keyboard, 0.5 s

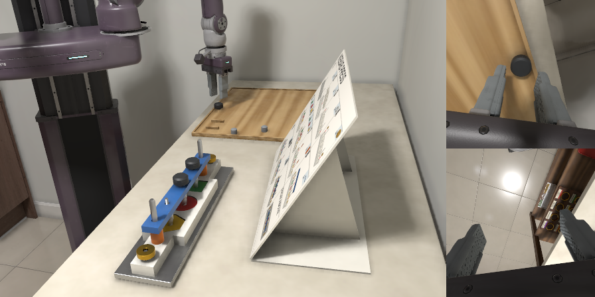R -490 154 746, 0 100 0, 98 0 22, 94. L -38 402 1291, 0 100 0, -71 0 71, 37. Base. Camera 465, -2 42 91, 100 6 0

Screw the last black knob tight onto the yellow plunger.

L> a2 f11 s1
